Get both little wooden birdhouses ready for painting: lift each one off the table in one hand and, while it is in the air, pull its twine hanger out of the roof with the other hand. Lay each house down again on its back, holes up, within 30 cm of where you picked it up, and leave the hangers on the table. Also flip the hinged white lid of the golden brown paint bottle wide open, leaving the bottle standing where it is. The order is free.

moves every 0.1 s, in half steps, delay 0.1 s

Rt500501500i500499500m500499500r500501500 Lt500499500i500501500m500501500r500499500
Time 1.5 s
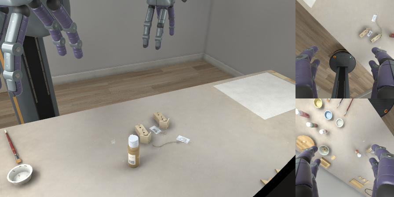C532 R451547353500600500535500594151t522413676i522587676m478587676r478413676e349488383 L514564459500600500465500406151t522588676i522412676m478412676r478588676e497512563

R505504507500502500500t500509500i500491500m500491500r500509500 L498502500498504500500t500491500i500509500m500509500r500491500
R514512514500506500500t500512500i500488500m500488500r500512500 L496504497492512497500t500488500i500512500m500512500r500488500
R523520524500510500500t500510500i500489500m500489500r500511500 L495508495486520496500t500489500i500511500m500511500r500489500
R530528531500514500500t500507499i500490499m500490499r500510499 L493512493484524496500t500493500i500511500m500511500r500489500
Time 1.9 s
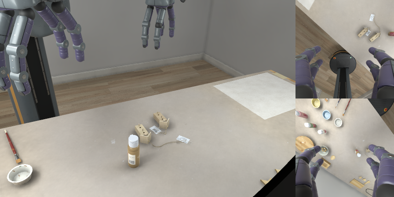C532 R453549355500600500538500592134t522423676i522576676m478576676r478424676e350488383 L513564458502600496459497409134t522577676i522423676m478423676r478577676e497513564

R535532536500516500500t500505500i500489500m500489500r500511500 L493514493483528495500t500495500i500511500m500511500r500489500
R537534538500516500500t500505500i500489500m500489500r500511500 L491514491481530495500t500495500i500511500m500511500r500489500
R537536538500516498500t500507500i500488500m500488500r500512500 L491516491479530495500t500494500i500511500m500511500r500489500
R539534538500518498500t500508500i500489500m500489500r500511500 L489516492479532495500t500493500i500511500m500511500r500489500
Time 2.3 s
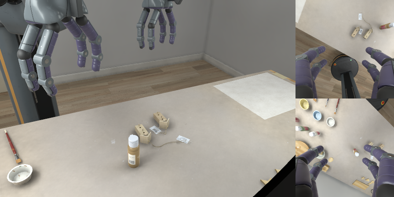C532 R460556363499600500549501587113t522431676i522563676m478563676r478437676e356484383 L512568456503598482439487421113t522569676i522437676m478437676r478564676e498517571

R538534540500518498500t500509500i500489500m500489500r500511500 L489514492481532495500t500492500i500511500m500511500r500489500
R538534540500518498500t500509500i500488500m500488500r500512500 L491514491481532495500t500491500i500511500m500511500r500488500
R537536538500518498500t500509500i500488500m500488500r500512500 L493518491479532495500t500491500i500512500m500512500r500488500
R537536538500516498500t500509500i500488500m500488500r500512500 L491518491479532495500t500491500i500512500m500512500r500488500
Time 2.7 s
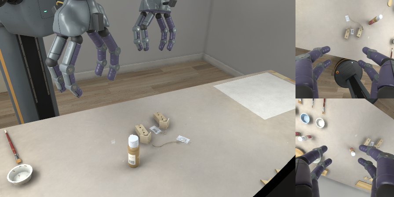C532 R469564372499600500561500579087t522443676i522549676m478549676r478451676e364481385 L510571453501594467421480442089t522558676i522450676m478450676r478549676e498523579

R539534538500516498500t500509500i500488500m500488500r500512500 L491516491479532495500t500491500i500512500m500512500r500488500
R539534538500518498500t500511500i500495500m500495500r500505500 L491514491479530495500t500490500i500512500m500512500r500488500
R539536538500518498500t500512500i500495500m500495500r500505500 L491516491479530495500t500488500i500512500m500512500r500488500
R537536538500516498500t500512500i500496500m500496500r500504500e542500504 L493516491481532495500t500488500i500512500m500512500r500488500
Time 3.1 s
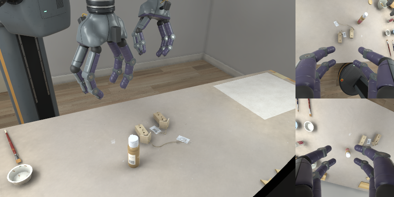C532 R477573381499600500571501570063t522456676i522537676m478537676r478463676e374478386 L507574450495588452409477466061t522546676i522465676m478465676r478535676e497530585

R535538538500516498500t500503500i500492499m500492499r500508499 L492518489481532495500t500488500i500506500m500506500r500494500
R533542535500516498500t500512497i500478494m500478494r500522494 L492516489479532495500t500487500i500505500m500505500r500496500
R533544533500516498500t500505499i500495499m500495499r500505499 L493516491479532495500t500498499i500503499m500503499r500497499
R534544531500514498500t500501501i500507502m500507502r500493502e544510505 L493516491479530495500t500492497i500515495m500515495r500485495
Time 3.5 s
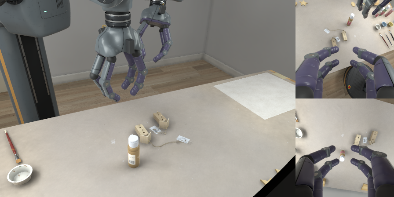C532 R485582389499600500580501560035t522468675i522522673m478522673r478478673e385477388 L505578447486580442403478494036t522530676i522474676m478474676r478526676e495538589

R532546531500514498500i500512503m500512503r500488503e537526494 L494516489479530495500t500495500i500501500m500501500r500499500
R528550529500512498500e537528496 L492518489481532495500t500492499i500508498m500508498r500493498
R526552526500512498500e540518504 L492518487481532495500t500486496i500516494m500516494r500484494
R524552526500512498500e542516506 L492516487479532495500t500501501i500495502m500495502r500505502
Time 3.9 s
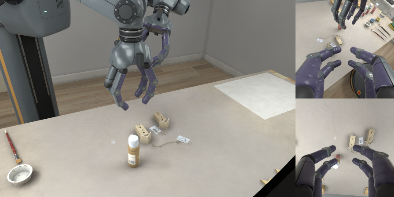C532 R492593396500600500585500552047t522466676i522533676m478533676r478467676e395481389 L503581445474572435404483520020t522522675i522483674m478483674r478517674e493547590

R523554524500510498500 L494516489479532495500
R521556521500510500500 L494516489481532495500t500507503i500486504m500486504
R517552519500508500500 L492516489481528495500r500505501
R514546514500506498500 L494514489483524495500r500502500
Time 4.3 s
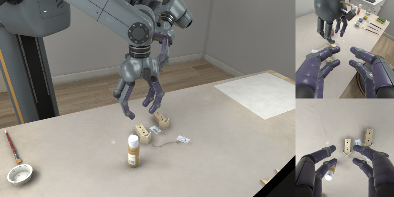C532 R497605401499600500590501544048t522466676i522533676m478533676r478467676e405485391 L502584442460563433411493545029t522524676i522477676m478477676r478523676e491555586

R510536512500504498500 L495510491486520496500
R507526509500504498500 L495506495490516497500
R503514505 L496504497494508499500
L498502500498502500500
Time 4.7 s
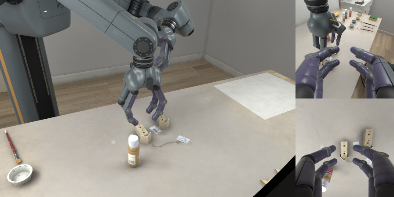C532 R499612404500600500591500541048t522466676i522533676m478533676r478467676e411488393 L500586440453557433418500558030t522525676i522475676m478475676r478525676e490560582

R500500500
hold
hold
R498512500
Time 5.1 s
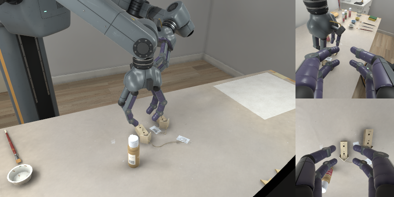C532 R499613404500600500591500541048t522466676i522533676m478533676r478467676e411488393 L500586440453557433419500558030t522525676i522475676m478475676r478525676e490560582

R496532499500502500500
R496546499
R498548500500502500500t500502500i500499500m500499500r500501500
R498544502t500506500i500495500m500495500r500505500
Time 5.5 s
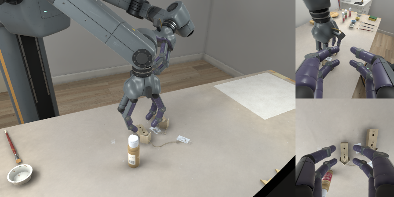C532 R499620403500600500591500540048t522466676i522533676m478533676r478467676e413491393 L500586440453557433418500558030t522525676i522475676m478475676r478525676e490560582

R498536502e509522495
R500522500t500502500i500498500m500498500r500502500
R500510498t500507498i500491498m500491498r500509498 L500500500
Rt500501500i500498500m500498500r500502500
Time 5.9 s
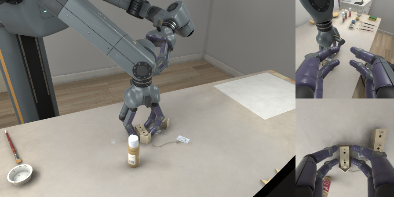C532 R499627403500600500592500540038t522472676i522529676m478529676r478471676e416495392 L500586440453557433418500558030t522525676i522475676m478475676r478525676e490560582

R498500502
Ri500503501m500503501r500497501
Rt500499500
Rt500501500i500499500m500499500r500501500
Rt500510500i500491500m500491500r500509500 L498498500
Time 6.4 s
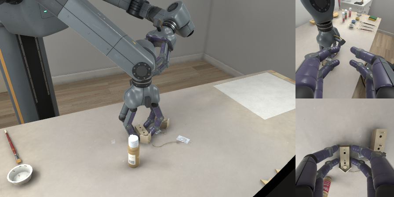C532 R499627404500600500592500540035t522473676i522527676m478527676r478473676e416495392 L500586440453557433418500558030t522525676i522475676m478475676r478525676e490560582

R500498502t500504499i500495499m500495499r500505499
Rt500514495i500480493m500480493r500520493
Rt500504499i500495499m500495499r500505499
Rt500515495i500481493m500480493r500520493
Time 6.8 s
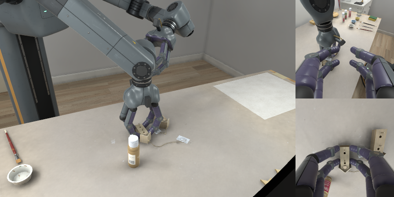C532 R498627404500600500592500540022t522479675i522521675m478521675r478479675e416495392 L500586440453557433419500558030t522525676i522475676m478475676r478525676e490560582

Rt500526488i500465483m500465483r500535483
Rt500530485i500458477m500458477r500541477
Rm500459477
R500484500500498500500r500540478
R498460500
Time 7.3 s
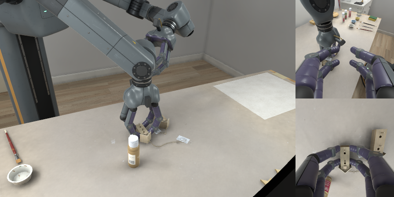C532 R498627404500600500592500540019t522481675i522520675m478520675r478481675e416495392 L500586440453557433418500558030t522525676i522475676m478475676r478525676e490560582

R496444499500486498500
R490440500500466500500
R486442500500452500500
R486446498500444502500
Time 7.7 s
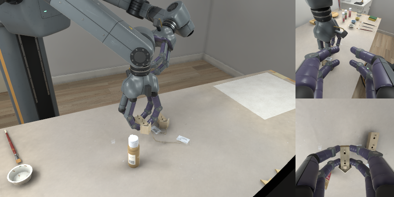C532 R497616404501600500586499552019t522481675i522520675m478520675r478481675e410490391 L500586440453557433419500558030t522525676i522475676m478475676r478525676e490560582

R486446498500442502500e464492486
R486444500500442500500e462494486
R484448498500442500500e462494486 L500500500
R482450499500442502500e465494489
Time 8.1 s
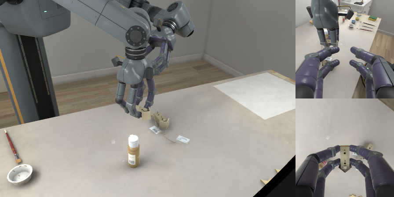C532 R494604403501600500555499584019t522481675i522520675m478520675r478481675e401487388 L500586440452557433419500558030t522525676i522475676m478475676r478525676e490560582

R480456499500442502500e467496489
R476464498500442502500e463500488
R470472497498442502500e462504486
R466478497500442500500e460506486
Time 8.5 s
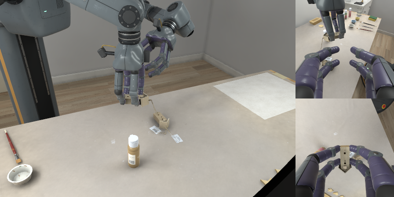C532 R489593403501600500507500600019t522481675i522520675m478520675r478481675e391487384 L500587440452557433419500558030t522525676i522475676m478475676r478525676e490560582

R466482495500442500500e460508486
R464482497500442502500
R464484497500442502500 L491500491
R464484497500442502500 L478502472500502500500
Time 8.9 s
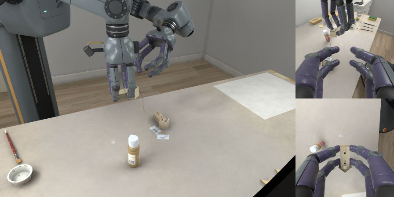C532 R482590402501600500468500595019t522481675i522520675m478520675r478481675e383488382 L500586440453557433419500558030t522525676i522475676m478475676r478525676e490560582

R464484497500444502500 L468502459
R464484495500446500500 L465500454
R470486497500454500500 L465500454
R478490501500464502500e477516492 L464502456e505494468
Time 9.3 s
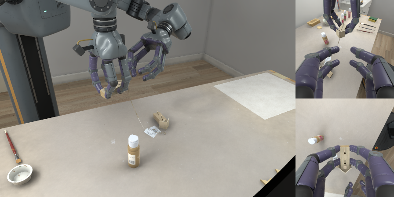C532 R474586401501600500430500572019t522481675i522520675m478520675r478481675e373492379 L494587432452557434419500559030t522525676i522475676m478475676r478525676e490561575

R488494500500478502500 L468502461e503496470
L475500466
L483502477
hold
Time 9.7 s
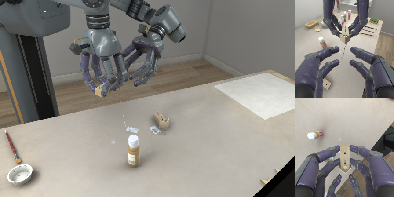C532 R471585401501600500418500558019t522481675i522520675m478520675r478481675e370494378 L487587423452557434419500559030t522525676i522475676m478475676r478525676e491561569

hold
hold
hold
hold
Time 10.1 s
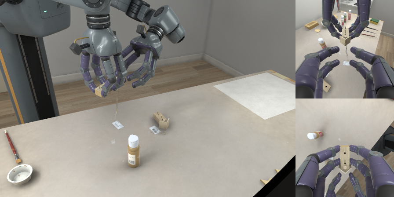C532 R471585401500600500419500558019t522481675i522520675m478520675r478481675e370494378 L486587422452557434419500559030t522525676i522475676m478475676r478525676e491561568

hold
hold
hold
hold
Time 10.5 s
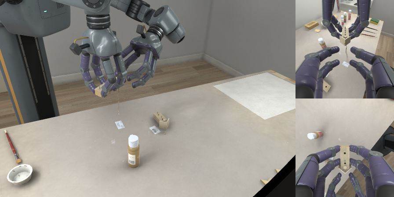C532 R471585401500600500419500558019t522481675i522520675m478520675r478481675e370494378 L486587422452557434419500559030t522525676i522475676m478475676r478525676e491561568

hold
hold
hold
hold
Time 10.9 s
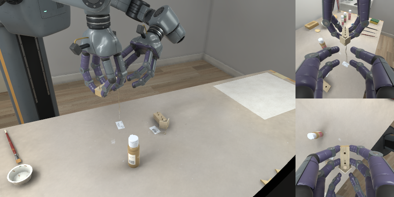C532 R471585401500600500419500558019t522481675i522520675m478520675r478481675e370494378 L486587422452557434419500559030t522525676i522475676m478475676r478525676e491561568

hold
hold
hold
hold
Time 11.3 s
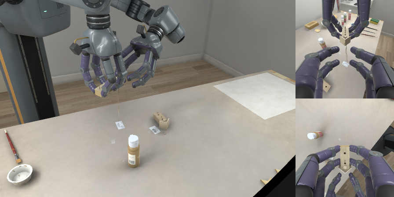C532 R471585401500600500419500558019t522481675i522520675m478520675r478481675e370494378 L486587422452557434419500559030t522525676i522475676m478475676r478525676e491561568

hold
hold
hold
hold
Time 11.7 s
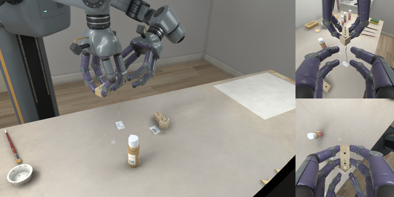C532 R471585401500600500419500558019t522481675i522520675m478520675r478481675e370494378 L486587422452557434419500559030t522525676i522475676m478475676r478525676e491561568

hold
hold
hold
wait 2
L492508489t500499500r500499500
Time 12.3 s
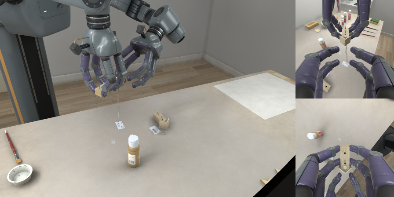C532 R471585401500600500419500558019t522481675i522520675m478520675r478481675e370494378 L486587422452557434419500559030t522525676i522475676m478475676r478525676e491561568

L485516479t500494498i500507498m500507498r500492498
L481520477502498500500t500497500i500503500m500503500r500497500
L485516481t500495499i500507498m500507498r500493498
L491508491t500501501i500499501m500499501r500501501
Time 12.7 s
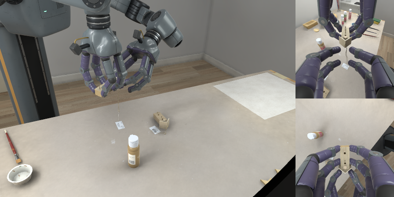C532 R471585401500600500419500558019t522481675i522520675m478520675r478481675e370494378 L483591418452558434419499558022t522521676i522479675m478479675r478520675e490562565

Lr500502501
L500500500
Lt500496500i500503500m500503500r500496500
Lt500495500i500505500m500505500
Lt500495500r500495500
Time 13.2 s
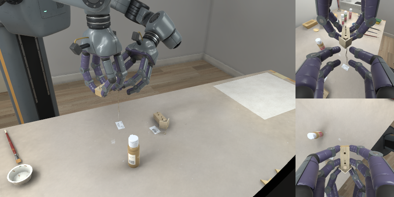C532 R471585401500600500419500558019t522481675i522520675m478520675r478481675e370494378 L483592417452558434419500558022t522520676i522479676m478479676r478520676e490562564

Lt500495500i500505500m500505500r500495500
Lt500495500i500505500m500505500r500495500
Lt500495500i500505500m500505500r500495500
Lt500495500i500505500m500505500r500495500
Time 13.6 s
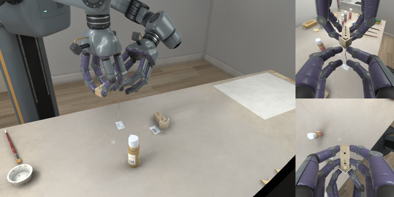C532 R471585401500600500419500558019t522481675i522520675m478520675r478481675e370494378 L483592417452558434419500558008t522513676i522486676m478486676r478513676e490562564

Lt500495500i500505500m500505500r500495500
Lt500495500i500505500m500505500r500495500
Lt500494500i500505500m500505500r500495500
Lt500499500i500506500m500506500r500494500
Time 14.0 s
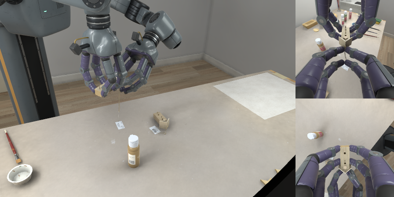C532 R471585401500600500419500558019t522481675i522520675m478520675r478481675e370494378 L483592417452558434419500558000t522508677i522491676m478491676r478508676e490562564

Lt500499499i500507499m500507499r500494499
L502500502t500491497i500509496m500509496r500490496
L503498507t500489496i500510495m500511494r500489494
L505498509
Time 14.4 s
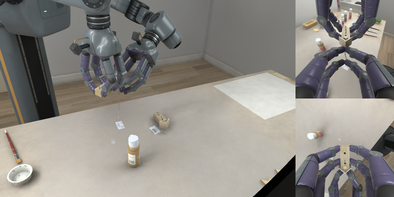C532 R471585401500600500419500558019t522481675i522520675m478520675r478481675e370494378 L483592417452558434419500558000t522507677i522493677m478492678r478507678e490562564

L508498511i500511495m500511495r500488495
L512498516t500490495i500513494m500512494r500487494
L515498521t500490496i500514494m500514494r500486494
L518498525t500489495i500515493m500515493r500485493
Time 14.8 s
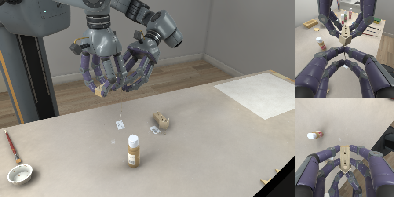C532 R471585401500600500419500558019t522481675i522520675m478520675r478481675e370494378 L485591420453558434418500558000t522505677i522492677m478492677r478507677e490562566

L518496525t500488494i500516492m500516493r500483492
L516496525t500487494i500518492m500517492r500482492
L513498520t500486493i500519490m500518491r500481490
L510500514t500485493i500520490m500520491r500480490
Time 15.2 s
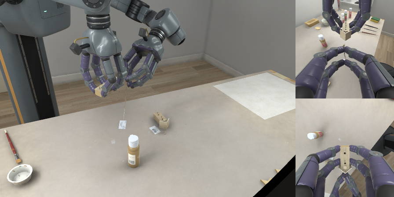C532 R471585401500600500419500558019t522481675i522520675m478520675r478481675e370494378 L489590426453558433418500558000t522505677i522492677m478493676r478506677e490562572

L505500507i500522489m500521490r500479489
L502500502t500484492i500523489m500522489r500478489
Lt500483491i500524488m500523488r500477488
Lt500482491i500525487m500524487r500476487
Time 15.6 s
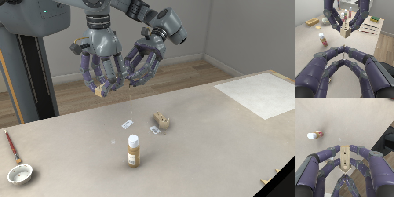C532 R471585401500600500419500558019t522481675i522520675m478520675r478481675e370494378 L490591427452558434418500558000t522505677i522492677m478493677r478506677e490562572

Lt500481490i500526486m500525486r500475486
Li500527485m500526486r500474485
Lt500480489i500528484m500527485r500472484
Lt500479489i500530484m500528485
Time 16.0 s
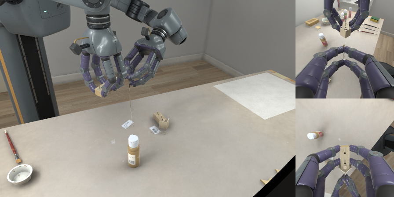C532 R471585401500600500419500558019t522481675i522520675m478520675r478481675e370494378 L490591427452558434419499558000t522505677i522492677m478493676r478506676e490562572

Lt500479488i500531483m500529484r500471483
Lt500478488i500532482m500530483r500469482
Lt500477487i500533481m500531482
Lt500476487m500532481r500467481
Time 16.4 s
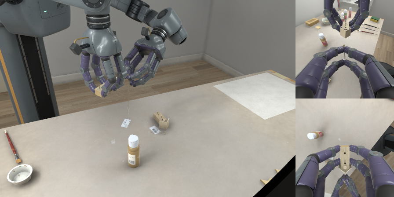C532 R471585401500600500419500558019t522481675i522520675m478520675r478481675e370494378 L490591427452558434419500558000t522505677i522492677m478493676r478506676e490562572

Lt500476486i500535479m500533480r500466479
Lt500475486m500534480
Lt500474485i500537478m500535479r500465478
Li500538477m500536478r500464477
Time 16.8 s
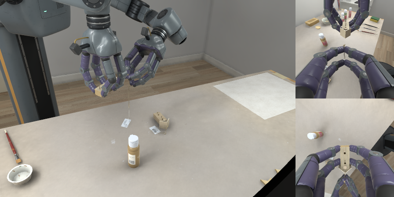C532 R471585401500600500419500558019t522481675i522520675m478520675r478481675e370494378 L490590427452558434419500558000t522505676i522492677m478493676r478506676e490562572

Lt500473484i500539476m500537477r500463476
Lt500472483i500539475m500538476r500462475
Li500540474m500539475r500461474
Lt500471482i500541473m500540474r500460473
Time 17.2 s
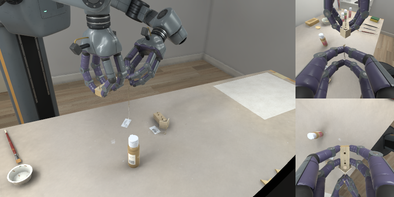C532 R471585401500600500419500558019t522481675i522520675m478520675r478481675e370494378 L490590427452558434419500558000t522504676i522492677m478493676r478506676e490562572

Lt500470482i500542472m500541473r500459472
Lt500470481i500543471m500542472r500458471
Lt500469480i500544470m500542471r500457470
Li500544469m500543470
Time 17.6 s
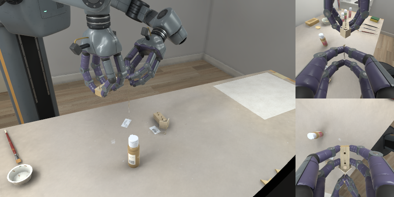C532 R471585401500600500419500558019t522481675i522520675m478520675r478481675e370494378 L490591427452558434419500558000t522504676i522492677m478493676r478506676e490562572

hold
hold
hold
R500504500 L500504500
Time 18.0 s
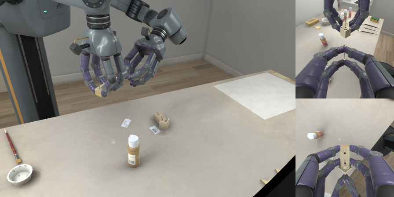C532 R471585401500600500419500558019t522481675i522520675m478520675r478481675e370494378 L490591427452558434419500558000t522504676i522492676m478494676r478506676e490562572

R500516500e500516500 L500516500e502512500
R500532500e500534500 L500530500e502530500
R500544500e500542500 L500542500e500542500
R500550500e502542500 L500550500e498544500
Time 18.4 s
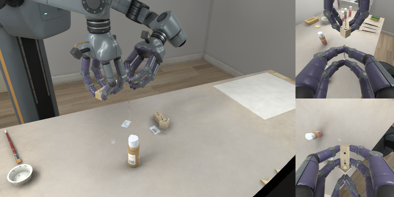C532 R471589401500600500419500558019t522481675i522520675m478520675r478481675e370498378 L490594427452558434418500558000t522504676i522492676m478494676r478506676e490565572

R500546502e502540500 L500548500e498542500
R500538502e500540500 L500540502e500540500
R500536500e498540500 L500536502e500538500
R500536500e500538500 L500536500e500538500
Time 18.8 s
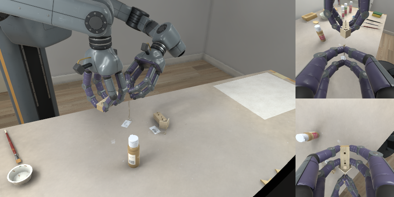C532 R471599401500600500419500558019t522481675i522520675m478520675r478481675e370507378 L490605427452558434419499558000t522504676i522492676m478494676r478506676e490575572

R500536500e500538500 L500536500e500538500
R500538500e500538500 L500538500e500538500
R500538502e500538500 L500538500e500538500
R500538502e500538500 L500538500e500538500
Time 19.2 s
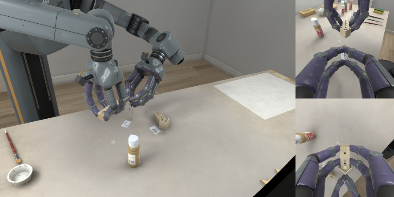C532 R471608401500600500419500558019t522481675i522520675m478520675r478481675e370515378 L490613427452558434419500558000t522504676i522492676m478494676r478506676e490583572

R500532500e498538500 L500532500e502536500
R500522500e496536501 L500522500e504530501
hold
hold
